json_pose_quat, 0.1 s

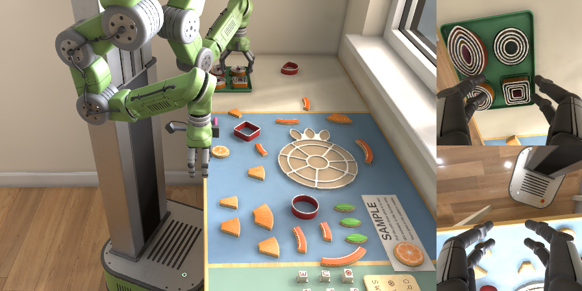R 239 -182 69, 0 0 -100, -33 95 0, 53, tips 18 -34 146, 18 35 146, -18 35 146, -18 -35 147. L 122 439 59, 0 -1 -100, 97 25 0, 82, tips 19 49 146, 18 -49 146, -18 -49 146, -18 49 146. Base. Camera 621 -1024 825, -29 75 -60, 93 38 2
{"right": {"position": [0.239, -0.182, 0.069], "rotation": [0.002, -0.166, 0.986, 0.000], "gripper": 0.053, "thumb": [0.018, -0.034, 0.146], "index": [0.018, 0.035, 0.146], "middle": [-0.018, 0.035, 0.146], "ring": [-0.018, -0.035, 0.147]}, "left": {"position": [0.122, 0.439, 0.059], "rotation": [0.002, 0.611, 0.791, -0.004], "gripper": 0.082, "thumb": [0.019, 0.049, 0.146], "index": [0.018, -0.049, 0.146], "middle": [-0.018, -0.049, 0.146], "ring": [-0.018, 0.049, 0.146]}, "base": [0.000, 0.000, 0.000]}

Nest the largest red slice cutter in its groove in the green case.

{"right": {"middle": [-0.018, 0.034, 0.146], "ring": [-0.018, -0.034, 0.147]}, "left": {"position": [0.163, 0.485, 0.059], "rotation": [0.003, 0.645, 0.764, 0.000], "gripper": 0.083}}
